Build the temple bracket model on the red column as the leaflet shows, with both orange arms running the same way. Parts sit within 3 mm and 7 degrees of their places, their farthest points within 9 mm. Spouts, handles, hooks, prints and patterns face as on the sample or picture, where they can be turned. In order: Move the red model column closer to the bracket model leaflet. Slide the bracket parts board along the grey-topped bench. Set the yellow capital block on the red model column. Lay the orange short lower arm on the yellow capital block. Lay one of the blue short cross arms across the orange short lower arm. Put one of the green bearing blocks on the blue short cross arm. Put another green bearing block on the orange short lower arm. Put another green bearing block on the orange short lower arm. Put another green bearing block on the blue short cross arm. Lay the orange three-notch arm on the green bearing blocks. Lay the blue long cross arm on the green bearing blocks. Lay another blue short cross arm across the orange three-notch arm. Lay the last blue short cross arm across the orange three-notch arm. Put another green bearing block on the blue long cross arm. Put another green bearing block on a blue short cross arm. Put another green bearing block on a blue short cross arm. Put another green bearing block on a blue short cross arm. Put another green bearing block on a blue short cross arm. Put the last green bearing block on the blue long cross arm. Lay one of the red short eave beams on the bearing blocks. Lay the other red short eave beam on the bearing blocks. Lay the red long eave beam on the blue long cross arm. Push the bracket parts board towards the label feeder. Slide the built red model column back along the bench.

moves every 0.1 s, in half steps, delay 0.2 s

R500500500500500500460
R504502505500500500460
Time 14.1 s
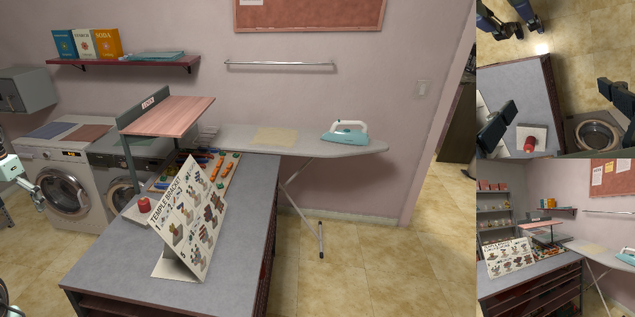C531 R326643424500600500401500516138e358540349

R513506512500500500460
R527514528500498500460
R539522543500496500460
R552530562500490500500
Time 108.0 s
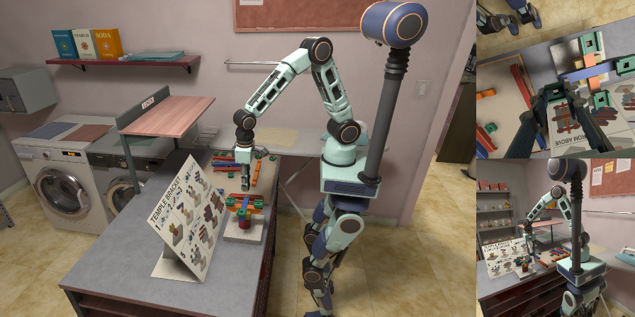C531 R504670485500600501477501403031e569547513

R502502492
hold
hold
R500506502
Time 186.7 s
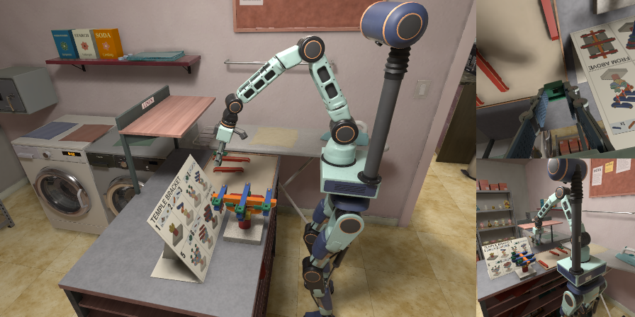C531 R475662525471596506481500402031e569547526

R515488382
R517504392
R518520416
R514526442
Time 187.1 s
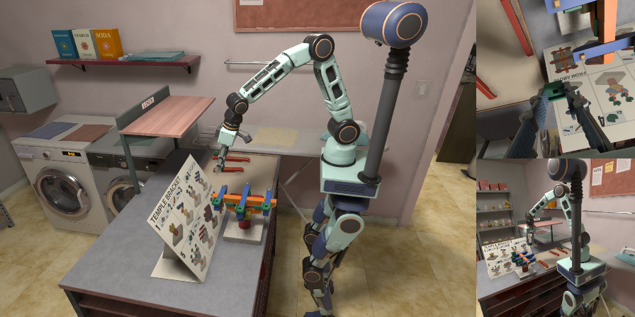C531 R478656503472596507479501402031e572545517

R510524466
R506516484
hold
hold
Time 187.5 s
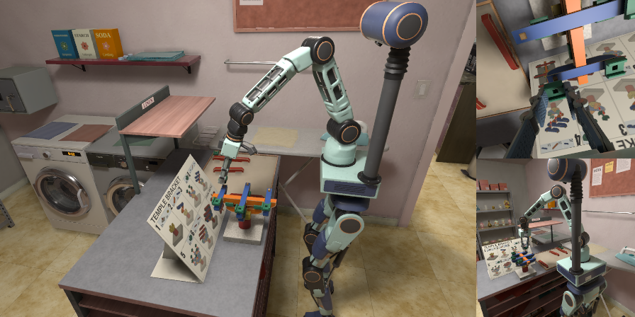C531 R482660486472596507479501402031e570546512

hold
R500504500
R500510502500500502500
R500514502
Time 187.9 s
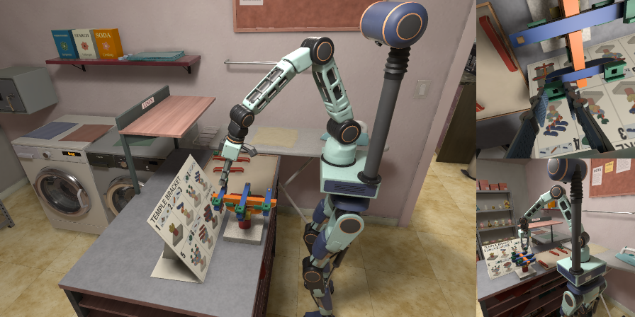C531 R482661485472596506479500402031e570547512

R500512500
R500510500
R500506500
hold
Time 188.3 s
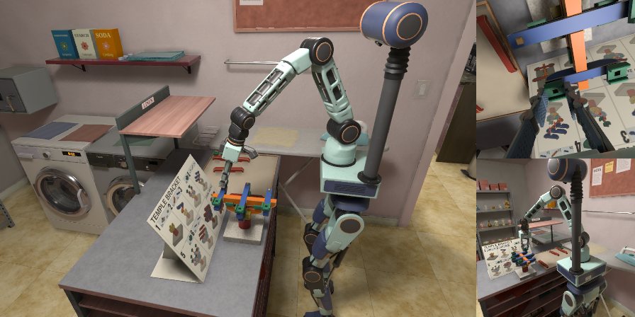C531 R482663485471596506479500402031e569547511

R500502500
hold
hold
R500500500500500500511
hold
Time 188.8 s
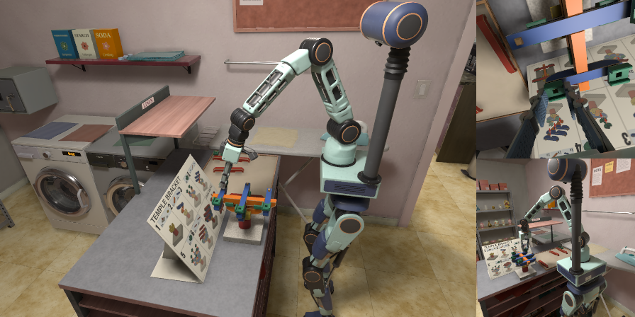C531 R482664485471596506479500402031e569547511

hold
hold
hold
R500498500
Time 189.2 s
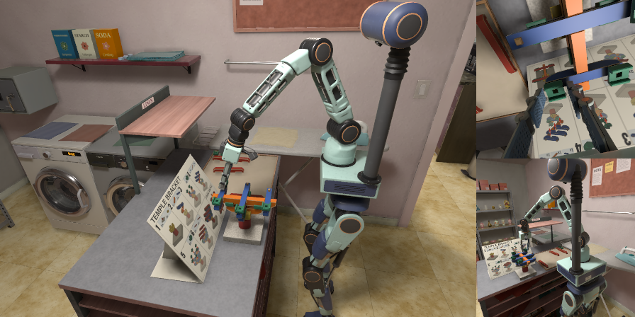C531 R482664485471596506479500402042e569547511

R500496500
R500488500
R500476500
R500464506
R500456518
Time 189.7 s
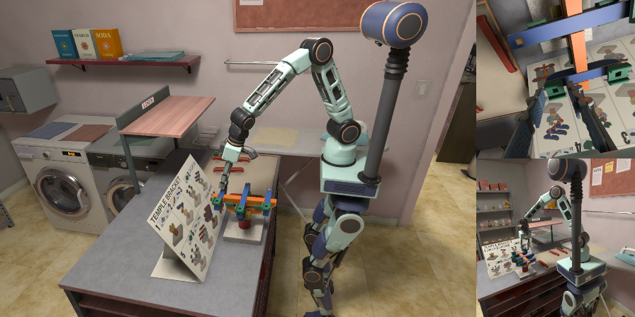C531 R482664485471596506479500402042e569547511

R498466546
R496484572
R494506598500502498500
R495522614500502496500
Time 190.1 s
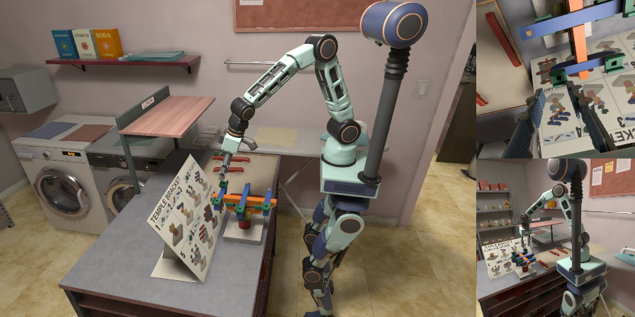C531 R482656488471595506479500402042e574545514

R495536620498502496500
R493540620498502496500
R493544620500504496500
R495546618
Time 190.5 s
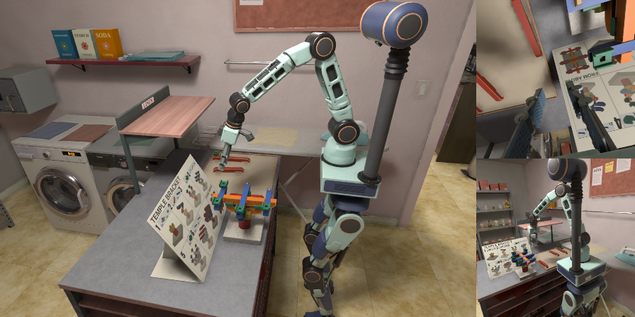C531 R481659513473596506478500402042e573544521

R495548616500502498500
R495548616500502496500
R495548620500504496500
R493546620500504496500
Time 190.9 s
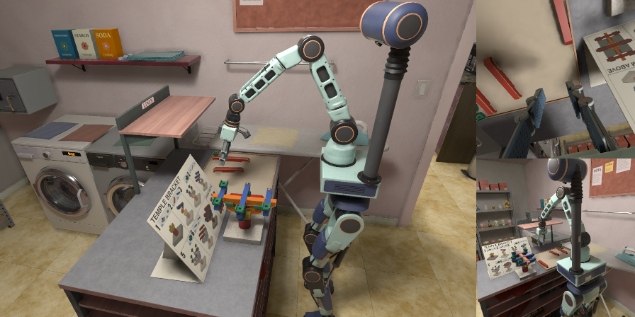C531 R480669539476597505476499403042e567548531

R495544620e470538570
R495544618500502498500
R495540620500504496500
R493538622500504496500
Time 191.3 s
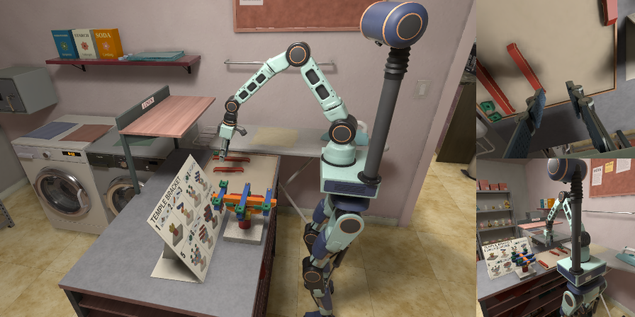C531 R479679565479598505474500403042e560555545

R493536622500504498500
R495534620500502498500
R497530622500502498500
R495528618500504498500
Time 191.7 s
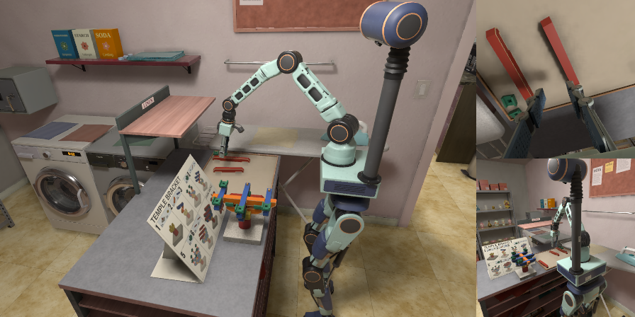C531 R478687588482598505472500404042e555566560

R496522604500504498500
R496516582502502498500
R496508556
R498504532502502500500
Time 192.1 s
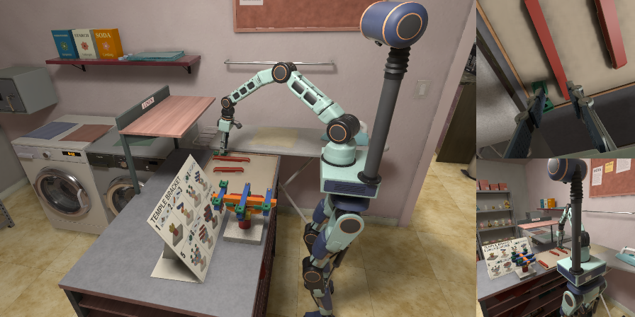C531 R477694616485599504470499405042e552580573

R500500516
hold
hold
hold
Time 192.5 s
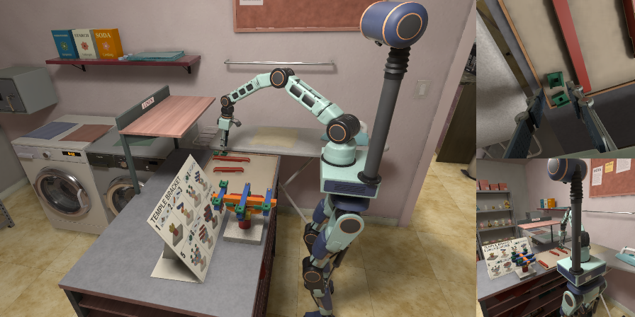C531 R477695625486599504469500405042e551586577

hold
R498508496500506500500
R498518494500512500500
R498530494500512500500
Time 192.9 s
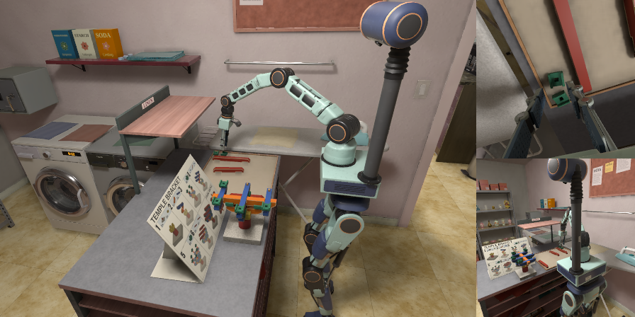C531 R477695625486599505469500405042e551586577

R500536496500508500500
R500534498
R500526498
R500516500
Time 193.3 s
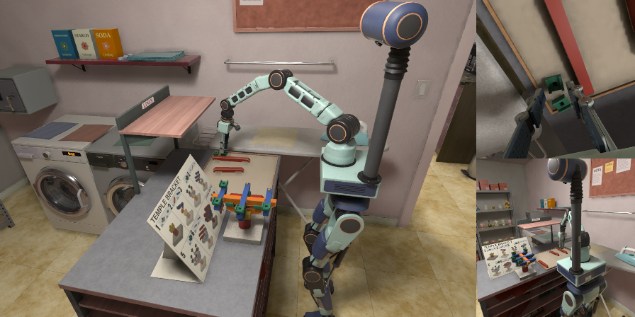C531 R476701624486599506462500407042e549588576

R500508500
R500504500
hold
hold
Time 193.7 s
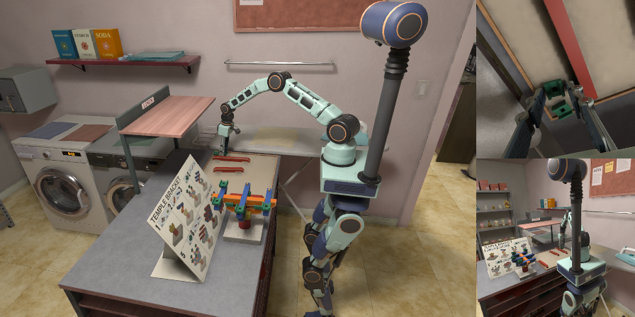C531 R476705624486599506462500408042e548590576

hold
R500500500500500500480
hold
hold
hold
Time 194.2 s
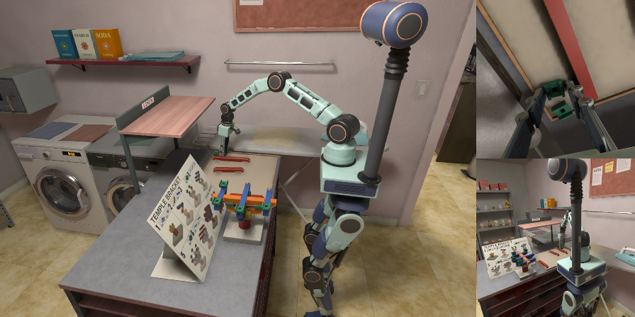C531 R476705624486599506462500408042e548590576

hold
hold
R500494500
R500482500
